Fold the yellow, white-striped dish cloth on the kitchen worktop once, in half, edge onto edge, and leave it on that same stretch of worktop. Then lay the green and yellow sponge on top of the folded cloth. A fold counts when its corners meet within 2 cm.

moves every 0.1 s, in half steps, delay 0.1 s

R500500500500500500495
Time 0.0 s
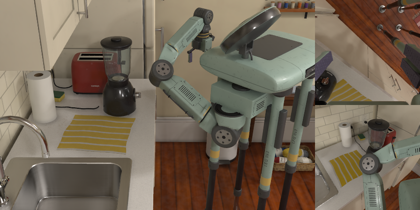C529 R550695701500600500570500429120e502676637

R489504487500496500500
R468512467500492500488
R447520443500488500500
R433524429500484500490
R426526423500482500500
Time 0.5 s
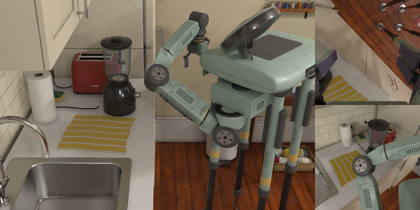C529 R542698692500600500575500433107e497678630

R424526422500480500490
R424528422498482501500e471516387
R426528421497482499492e487498375
R428528420497482499500e497500373
R426526421498482501494e507500376
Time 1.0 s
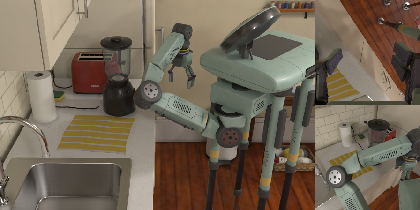C529 R523705672500600500585500447090e488683601

R426528423498482501500e509512388
R426528421498482501495e518510389
R426530421500482500500e524514393
R426528421500482500495e537504394
R426528421498482501500e539506404
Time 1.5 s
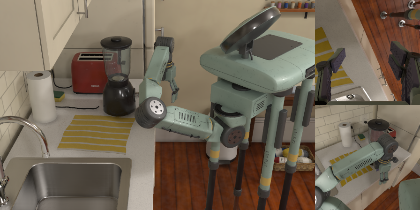C529 R504712651501600501592500461081e492685571

R426528423498484501497e538512418
R426530423498484501500e534518425
R426532423498484501500e544506428
R426530421501484502500e548500435
R426530423501484502496
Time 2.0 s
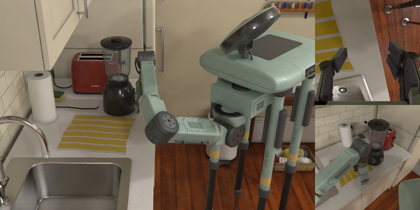C529 R485720631501600500597499475076e502688549

R426532423498484501500e530520455
R427534425498484501500e537500461
R433530429499486503500e534498466
R446524441499490503500e521508475
R462518461
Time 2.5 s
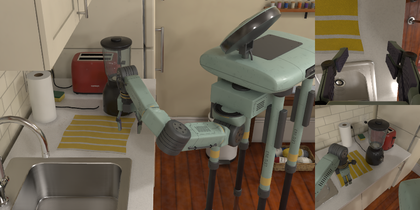C529 R467728611500600500599500488072e512690537

R481510484500498500500
hold
hold
hold
R500500500
R500502500500500500488
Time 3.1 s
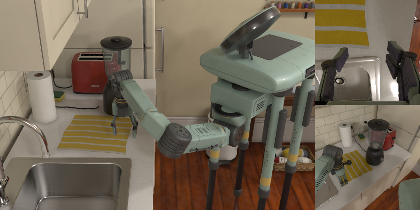C529 R464730608500600500599500490072e513692535

R495516498
R490530497500500500478
R489538498
R489540498500500500480
R489542498
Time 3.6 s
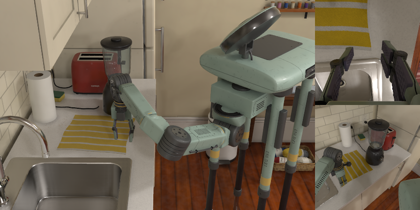C529 R462735607501600500599499490049e512695535

R490544497500500500484
R490546497
R491544499501500502494
R493536498
R497526499
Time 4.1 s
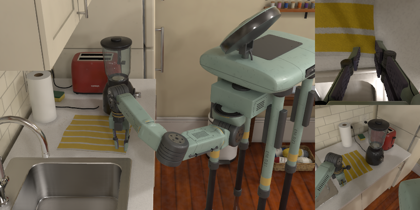C529 R459747607500600500599500490026e511700534

hold
R500510500
hold
hold
R496508500500500500492
